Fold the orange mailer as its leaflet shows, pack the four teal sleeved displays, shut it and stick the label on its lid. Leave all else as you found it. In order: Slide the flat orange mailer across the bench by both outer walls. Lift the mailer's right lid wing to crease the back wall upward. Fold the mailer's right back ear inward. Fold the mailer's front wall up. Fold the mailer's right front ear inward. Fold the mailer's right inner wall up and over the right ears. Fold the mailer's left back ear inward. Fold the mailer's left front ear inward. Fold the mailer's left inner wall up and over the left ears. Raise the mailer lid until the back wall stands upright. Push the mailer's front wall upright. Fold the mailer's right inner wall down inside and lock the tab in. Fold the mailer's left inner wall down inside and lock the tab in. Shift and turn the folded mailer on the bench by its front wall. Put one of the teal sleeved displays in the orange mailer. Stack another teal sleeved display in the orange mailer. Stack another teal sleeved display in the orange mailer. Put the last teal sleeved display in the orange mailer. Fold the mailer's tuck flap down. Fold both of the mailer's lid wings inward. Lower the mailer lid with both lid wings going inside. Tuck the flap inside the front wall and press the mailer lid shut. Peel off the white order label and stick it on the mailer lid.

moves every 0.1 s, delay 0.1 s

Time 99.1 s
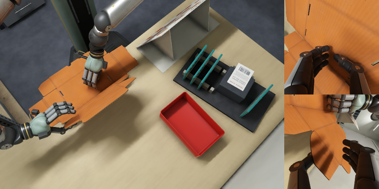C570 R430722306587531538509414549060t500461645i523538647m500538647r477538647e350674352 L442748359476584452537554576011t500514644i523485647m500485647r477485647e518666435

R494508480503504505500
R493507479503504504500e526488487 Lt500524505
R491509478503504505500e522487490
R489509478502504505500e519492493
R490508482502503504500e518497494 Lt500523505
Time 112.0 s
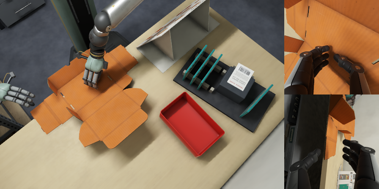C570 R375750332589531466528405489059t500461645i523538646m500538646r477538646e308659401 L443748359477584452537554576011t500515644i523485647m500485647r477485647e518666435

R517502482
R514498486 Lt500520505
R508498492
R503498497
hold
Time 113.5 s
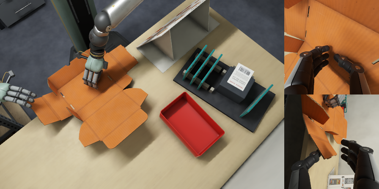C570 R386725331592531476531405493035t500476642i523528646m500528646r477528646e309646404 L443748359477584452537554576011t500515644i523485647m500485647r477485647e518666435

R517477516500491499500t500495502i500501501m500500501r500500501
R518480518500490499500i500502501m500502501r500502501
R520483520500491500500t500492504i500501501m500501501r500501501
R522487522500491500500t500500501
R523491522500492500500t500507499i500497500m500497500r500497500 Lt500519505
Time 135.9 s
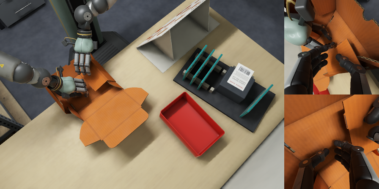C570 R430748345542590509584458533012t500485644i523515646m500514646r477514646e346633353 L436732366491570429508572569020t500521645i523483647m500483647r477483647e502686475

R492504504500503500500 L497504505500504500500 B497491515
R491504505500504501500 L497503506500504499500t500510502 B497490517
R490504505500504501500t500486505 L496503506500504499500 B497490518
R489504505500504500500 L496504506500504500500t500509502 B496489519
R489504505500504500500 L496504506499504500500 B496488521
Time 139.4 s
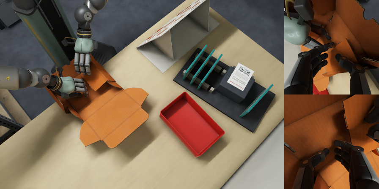C570 R430748345542590509584457533012t500485644i523515646m500514646r477514646e359623315 L437732366491570429508572569018t500519645i523482647m500483647r477483647e474685491

R501504505 L506502506 B495493504
R502504506 L506502507499501499500t500508501 B494493504
R502504507500501501500 L507502507 B494492505
R502504507 L507503507500501500500e507496505 B493491505
R503504508500501501500t500485504 L508503508500501500500 B493490506
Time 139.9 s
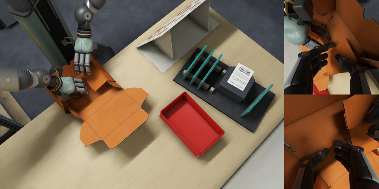C570 R431748345542590509585457532012t500485645i523515646m500514646r477514646e358625311 L437732366491569429508572569018t500519645i523482647m500483647r477483647e472684492

R503504508500501500500 L508503508500502500500t500508502 B492490506
R503504508500501500500 L509503508 B492489506
R504504508500501501500t500486504 L509503509 B491488507
R504504509500501501500 L509503509499501499500t500509502 B491488507
R504504509500502501500 L510503509499502499500 B491488507
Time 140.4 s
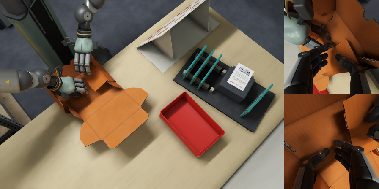C570 R431748345542590509584457533012t500485644i523515646m500514646r477514646e357628307 L437732366491570429508572569019t500519645i523482647m500483647r477483647e467683493

R505504509 L510502510500502500500 B491487507
R505504509500501500500 L511502510500502500500 B490487508
R505504509500502500500 L510503509 B490487508
R505504509 L510503509499502500500 B490486508
R505504509500501501500 L510503510 B490486507
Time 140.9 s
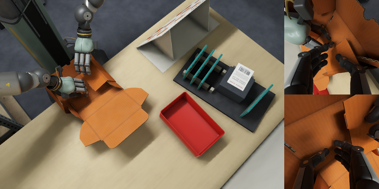C570 R431748345542590509584457532012t500485645i523515646m500514646r477514646e357632301 L437732366491570429508572569019t500520645i523482647m500483647r477483647e461681494

R506504509500501501500 L511502510500502500500 B490487507
R505504509500502501500 L511502509t500508501 B490487508
R505504509t500486503 L511502510499502500500 B490486508
R505504509500501500500e509508501 L511502510 B490486508
R505504509500501500500 L510503509500501499500t500507501 B490487508
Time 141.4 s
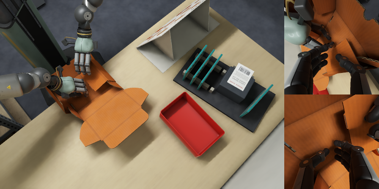C570 R431748345542590509584458533012t500485644i523515646m500514646r477514646e357636296 L437732366490569429508572569020t500520645i523482647m500483647r477483647e455679494

R505503509500502501500 L510503509500502499500 B490487508
R505503509 L510503509 B491487507
R504503508500501501500t500486504 L510502509499501500500t500507502 B491488507
R504504507500501500500 L510502509499502500500 B491488507
R503503507500501500500 L509503509 B491489506
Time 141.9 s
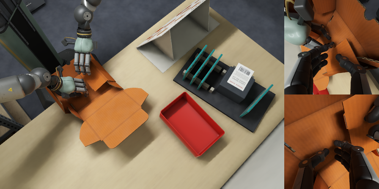C570 R431748345542590509584457533012t500485644i523515646m500514646r477514646e357639291 L437732366491570429508572569020t500520645i523482647m500483647r477483647e449677494

R503503507500501501500 L508503508t500506502 B492489506
R503503507500501501500 L508503508500501500500 B493490506
R503503506500501501500 L507502508500502500500 B493490506
R503503506t500487504 L507502507e505494505 B493491505
R502503505500501500500t500487504 L507502507 B494492504
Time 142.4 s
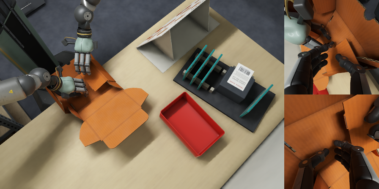C570 R431748345542590510585458533012t500484644i523515646m500514646r477514646e358642287 L437732366491570429508571570019t500519645i523482647m500483647r477483647e444675494

R501503505t500487504 L506502506499501500500 B495493504
R501504505499501501500t500487505 L505502506 B495493504
R501504504 L505502505 B495494504
R500503503t500487505 L504502505t500506501 B496495503
R500504503500500500500 L503502505499501499500 B497496502
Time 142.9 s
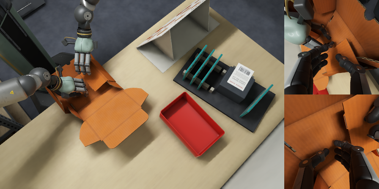C570 R430748345542590509585458533012t500485644i523515646m500514646r477514646e358644285 L437732366491570429507572569020t500520645i523482647m500483647r477483647e440674494

R499504503 L503502504 B498497502
R499504502t500487504 L502502503500501500500 B498498501
L502502503
hold
hold
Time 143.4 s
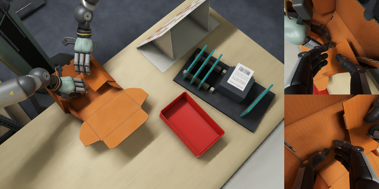C570 R430748345542590510584457533012t500485645i523515646m500514646r477514646e358644285 L436733366491570429508572569019t500520645i523482647m500483647r477483647e440674493

R500499501500500500500 L502492503500501500500
L505483505500503500500
L508475506500504499500
Rt500490502 L509471508500505499500t500503501
Rt500491501 L508466512502504499500t500501500
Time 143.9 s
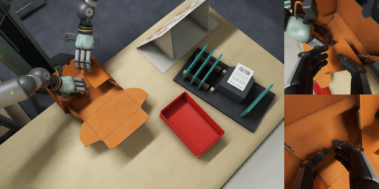C570 R431747345542590510584457533015t500482646i523515646m500514646r477514646e358644285 L439725368488571430512571570023t500523646i523482647m500483647r477483647e444669495

Rt500492501 L504464516503503500500t500501500i500498500m500498500r500498500
L491476519504501500500t500500499
Rt500493502 L476493519505499499500t500499499i500497500m500497500r500497500
Rt500494502 L467511516504498499500t500500499i500497500m500497500r500497500
Rt500495502 L468522510503497500500
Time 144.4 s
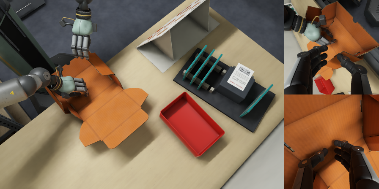C570 R431748345542590510584457532016t500481645i523515646m500514646r477514646e358644285 L435714377488575435514566574025t500523645i523480647m500480647r477480647e446665499

L479528502t500503500i500496500m500496500r500496500e489514501
Rt500496501 L492529496t500501500i500498500m500498500r500498500
L498529495t500504500i500495500m500495500r500495500
Rt500497501 L499526496t500501500i500498500m500498500r500498500
L496518501t500505500i500495500m500495500r500495500
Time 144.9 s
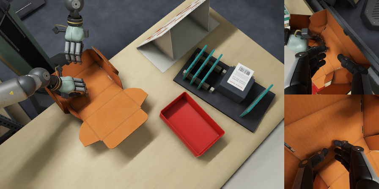C570 R431748345542590510584457533015t500482645i523515646m500514646r477514646e358644285 L428730377489577437512564576033t500526645i523476647m500476647r477476647e441672498

R499500501t500497502 L494511505t500502500i500499500m500499500r500499500
R499493501t500497502 L494507506t500504500i500496500m500496500r500496500
R499483501t500495501i500503500m500503500r500503500 L495504505
R501472499t500495499i500506500m500506500r500507500 Li500498500m500498500r500498500
R503464498500500498500t500497499i500506500m500506500 L498500502
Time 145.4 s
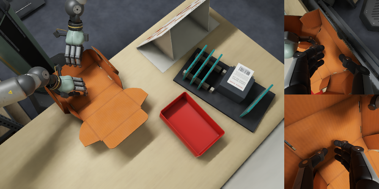C570 R431741345542590510584457533020t500479646i523517646m500517646r477517646e357641283 L426735379489577437512564576041t500530645i523471647m500471647r477471647e438674500

R507457496500500495500
R509454493501500492500t500500499r500501500
R508455488502499490500t500497499i500504500m500504500r500504500
R505460482503499489500t500495499i500506500m500506500r500506500 Lt500502500i500499500m500499500r500499500
R497473471503499487500t500495500 L499499500i500498500m500498500r500498500
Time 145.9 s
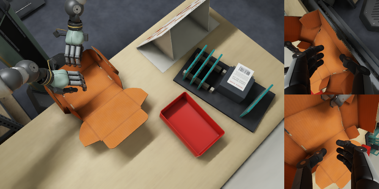C570 R435720340553584512578446532028t500476645i523522646m500522646r477522646e347624280 L425735379489577437512564576042t500531645i523471647m500471647r477471647e438674501

R489485460503499485500 L499498500
R485492453502499483500 L499497499t500504500i500496500m500496500r500496500
R484495452502498482500 L499497499t500501500i500499500m500499500r500499500
R484497451502498482500 L500498498t500504500i500496500m500496500r500496500
R486500454502499483500 L500498498t500502500i500499500m500499500r500499500
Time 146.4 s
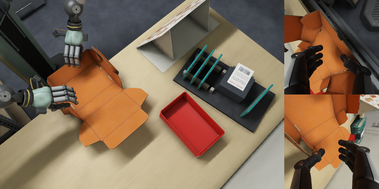C570 R428713317574565517558425532036t500473645i523527647m500526646r477526646e335606282 L425734378489577437512564576047t500533645i523468647m500468647r477468647e439673500

R490508461501499483500 L499498499t500505500i500495500m500495500r500495500
R495516469500498482500 L499498499t500501500i500499500m500499500r500499500
R499523475499498481500 L499497499t500504500i500496500m500496500r500496500
R502527478499499481500 L500497499t500502500i500499500m500499500r500499500
R503528480499499482500 L499498499t500505500i500495500m500495500r500495500
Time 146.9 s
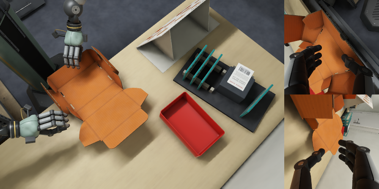C570 R425720298591537520529410534036t500472645i523527647m500526646r477527646e340625281 L425733377489577437512564576055t500537645i523464647m500464647r477464647e439673498

R504527481499499483500e520568514 L499498499t500501500i500499500m500499500r500499500
R504524484499500484500e516566520 L499498500t500504500i500496500m500496500r500496500
R504520486499500486500e508563526 L499498500t500507500i500494500m500494500r500494500
R502518487500500488500e501562533 L499498500t500502500i500498500m500498500r500498500
R502514489500500490500e499556536 L499497499t500504500i500497500m500497500r500497500
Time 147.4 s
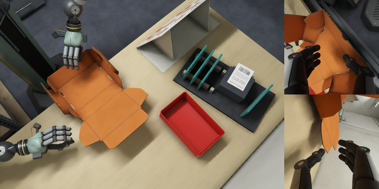C570 R427733288597510523501407536036t500472645i523527647m500526646r477527646e346659293 L425732376489577437512564576065t500542645i523459647m500459647r477459647e439673498

R502511491499500492500e498552539 L499498499t500501500i500499500m500499500r500499500
R499508492499501495500e497537532 L499498499t500504500i500496500m500496500r500496500
L499498499t500502500i500499500m500499500r500499500
L499497499t500503500i500497500m500497500r500497500
R500499500 L499497498i500499500m500499500r500499500
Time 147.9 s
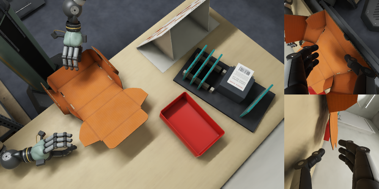C570 R427737285597501524492407536036t500472645i523527647m500526646r477527646e345674305 L425731375489577437512564576071t500545645i523457647m500457647r477457647e440673496

Lt500504500i500496500m500496500r500496500
L499498500t500507500i500493500m500493500r500493500
L499498500t500509500i500490500m500490500r500490500
Lt500509500i500491500m500491500r500491500
hold
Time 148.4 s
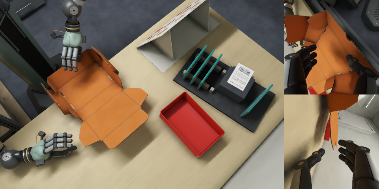C570 R427737284597501523492407536036t500472645i523527647m500526646r477527646e345675305 L425731374489577437512564576086t500552645i523448647m500448647r477448647e440673495

hold
hold
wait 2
R499497501 L498499502
hold
hold
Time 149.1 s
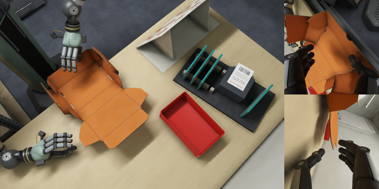C570 R427737284597501523492407536036t500472645i523527647m500526646r477527646e345674304 L424730374489577437512564576094t500557645i523445647m500445647r477445647e440673496

R501499502
R510499504t500501500i500499500
R519499507t500506499i500497500m500498500r500498500e505496495
R525497509t500503500m500497500r500497500e504492492
R526496510t500504500i500495500m500496500r500496500e503491492
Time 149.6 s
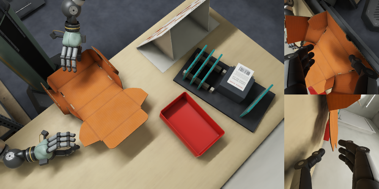C570 R433737286597500523492407536034t500475645i523525646m500526646r477526646e347672303 L424731374489577437512564576094t500557645i523445647m500445647r477445647e440673496

R526495510t500501500i500499500m500499500r500499500e504492493
R525494510t500508498i500496499m500497499r500497499
R526494510t500501500i500499500m500499500r500499500
R526495510t500502500i500499500
R521496509t500507498i500495499m500496499r500496499
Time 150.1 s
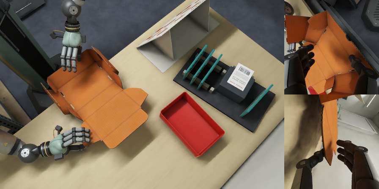C570 R448735290597500523492407536025t500479644i523521646m500522646r477522646e351669299 L424730374489577437512564576094t500557645i523445647m500445647r477445647e440673496

R514497506t500498501i500500501m500499501r500499501
R506498504
Ri500502501
R499498501i500501500
Rt500501501i500497500m500498500r500498500
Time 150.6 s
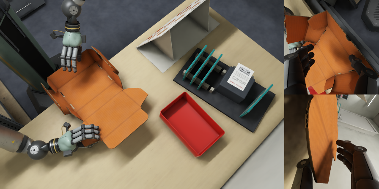C570 R454734292597501523492407536026t500478645i523521647m500522647r477522647e352669299 L424730374489577437512564576094t500557645i523445647m500445647r477445647e440673496

Rt500505500i500494500m500494500r500494500
R499499501
Rt500506500i500494500m500494500r500494500
Rt500505500i500494500m500494500r500494500
Rt500505500i500494500m500494500r500494500
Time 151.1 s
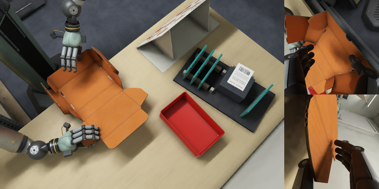C570 R454734292597501523492407536015t500483645i523515647m500515647r477515647e352668299 L424730374489577437512564576094t500557645i523445647m500445647r477445647e440673496

Rt500506500i500494500m500494500r500494500
Rt500505500i500494500m500494500r500494500
Rt500505500i500494500m500494500r500494500
Rt500506499m500495499r500494499
Rt500504498i500497498m500497498r500497498
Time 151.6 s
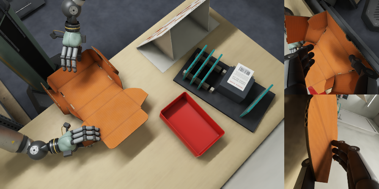C570 R454734292597501523492407536001t500489646i523507648m500508647r477508648e352668299 L424730374489577437512564576094t500557645i523445647m500445647r477445647e440673496

Rt500511494i500494496m500495497r500495497
Rt500518491i500491495m500492496r500492496
Rt500519490i500490495m500491496r500491496
hold
Rm500491496r500491496
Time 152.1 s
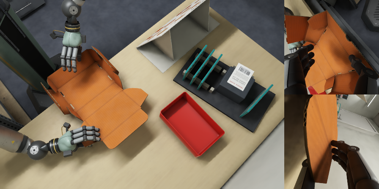C570 R454734292597500523492407536000t500490645i523506646m500507646r477507646e352669299 L424730374489577437512564576094t500557645i523445647m500445647r477445647e440673496

L499499501t500501500i500499500m500499500r500499500
L496496504
L492492507
L487488508500499499500t500504500i500497500m500497500r500497500
L483487506499497499500t500502500i500498500m500498500r500498500
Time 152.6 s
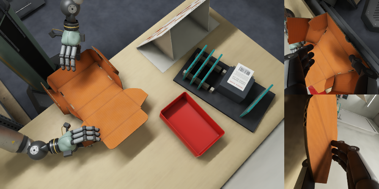C570 R454734292597500523492407536000t500491645i523506646m500506646r477506646e352669299 L422728376489577437512564576096t500557645i523444647m500444647r477444647e439673497

L477488499499494498500t500505500i500495500m500495500r500495500
L473490492499491497500t500502500i500499500m500499500r500498500e492511489
L471491487499490497500t500505500i500496500m500496500r500496500
L472492484499490497500t500502500i500499500m500499500r500499500
L468497479499493497500t500504500i500495500m500495500r500496500
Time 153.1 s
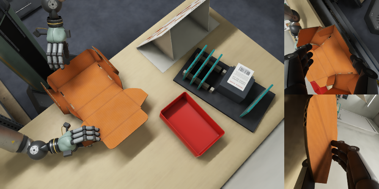C570 R454734292597500523492407536000t500491645i523506646m500506646r477506646e352669299 L410723372502576435504565576105t500562645i523440647m500440647r477439647e434679492

L464502473t500501499i500498499m500498499r500499499
L463505469500500498500t500504499i500496499m500496499r500496499
L466509468500501498500t500502500i500499500m500499500r500498500e493504459
L477516477500504496500t500505500i500496500m500496500r500495500e504495468
L491522488500507494500t500500501i500500501m500500501r500499500
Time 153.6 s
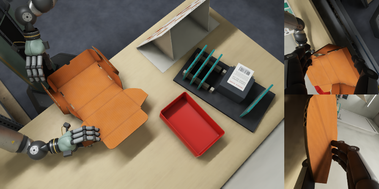C570 R454734292597500523492407536000t500491645i523506646m500506646r477506646e353669299 L391726357507576435504565576113t500566645i523436647m500436647r477435647e429684473

L499521496500507494500t500503500i500497500m500497500r500498500
L501514499499506496500r500498500
L501507501t500503500
L500502502500501499500
hold
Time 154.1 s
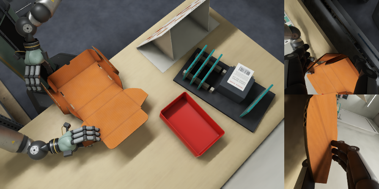C570 R454734292597500523492407536000t500490645i523506646m500506646r477506646e353669299 L391734354506575434516565575119t500570645i523433647m500433647r477432647e432681470

hold
R497494503497498497500 L500499500t500498500
R495488506493496494500 Lt500497500i500501500m500501500r500502500
R494484508489494492500 L500498499500499500500r500501500
R493481510487493490500 L501498498t500492502i500504501m500504501r500504501
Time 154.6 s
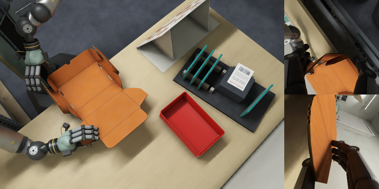C570 R452730294596496529483412544000t500491644i523507647m500506646r477506646e352669299 L391734354507575434516564575117t500568645i523433647m500433647r477433647e432681470

R492480511486493489500 L502498498t500498500i500502500m500502500r500502500
R491480512486493490500 L502498498t500498501i500501500m500501500
R490481512486492491500i500488495r500493498e493493494 L501498499500499500500t500492502i500504501m500504501r500505501
R489482512485491491500e492491493 L501498499t500483503i500508502m500508502r500509502
R488483513485491491500e497487492 L501498498t500481502i500509502m500509502r500509502
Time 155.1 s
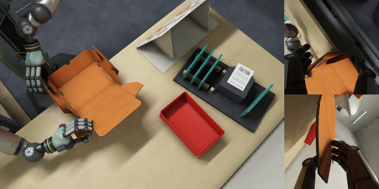C570 R448721300590489542463429560000t500491644i523507647m500506646r477505645e350665296 L392733353508575435515564575108t500562647i523437648m500437648r477437647e431681469

R488483514485491492500 L502498498501499500500t500483501i500509501m500509501r500509501
R488485515485492493500 L502498498i500506500m500506500r500507500
R487486515484492493500i500487494r500495498 L502498498t500491499i500505500m500505500r500506500
R486487515484492494500 L502497498t500492498i500505499m500505499r500505499
R485487516483492494500 L502497498500499499500t500491497i500506499m500506499r500506499
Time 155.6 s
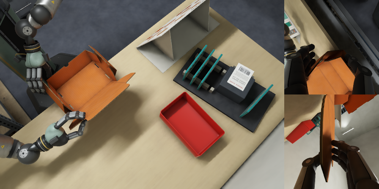C570 R442714307581491557445455570000t500491644i523507647m500506646r477505646e349653289 L393732351508576436514563576079t500544648i523448649m500448649r477448648e430682468

R485489516483492495500 L501498499t500491497i500507499m500507499r500507499
R485491516482493495500 L501498499t500495498i500506499m500506499
R484492517482493495500 L502498498t500499499i500504499m500504499r500505499
R483493517482494496500 L502498498500499500500t500498499i500505499m500505499r500506499
R483495517482495496500 L504498497499498501500t500499500i500500501m500500501r500501500
